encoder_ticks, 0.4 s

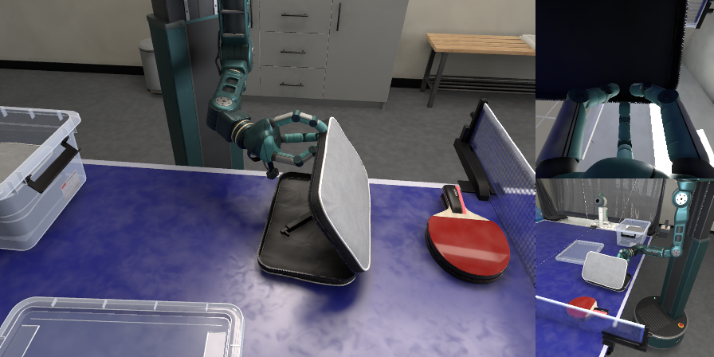R joints 43 -14 104 77 -48 -141, 457 -53 184, 78 60 20, -61 62 49, 22, tips 0 -19 153, 16 9 153, -18 10 152. Torso joints 673. Camera 894 -543 601, -60 49 -63, 63 78 0
2542,1890,3228,2928,1507,449,22,0,-19,153,16,9,153,-18,10,152,673

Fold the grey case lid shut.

2572,1883,3322,2734,1436,553,37,0,-27,153,23,14,152,-26,15,152,673
